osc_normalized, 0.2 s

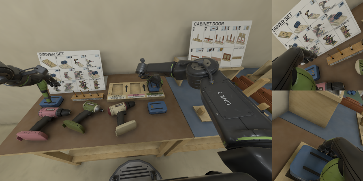R 636 -190 59, 29 -2 -96, 2 -100 2, 70, tips 16 4 125, 21 88 126, 4 89 125, -13 89 121, -27 89 109. L 464 379 198, -1 0 -100, -99 -16 1, 96, tips 15 12 123, 21 -106 124, 4 -106 125, -13 -107 122, -28 -104 102. Base. Camera 104 -6 540, 70 -7 -71, -9 -100 0

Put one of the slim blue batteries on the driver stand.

[0.002, -0.003, -0.065, 0.000, 0.000, 0.000, -0.15, -0.010, 0.001, 0.000, 0.000, 0.000, 0.000, 0.000, 0.000, 0.000, 0.000, 0.000, 0.000, 0.000, 0.000, 0.000, 0.000, 0.000, 0.000, 0.000, 0.000, 0.000, -1.00, 0.000, 0.000, 0.000, 0.000, 0.000, 0.000, 0.000, 0.000, 0.000, 0.000, 0.000, 0.000, 0.000, 0.000, 0.000, 0.000, 0.000, 0.000]
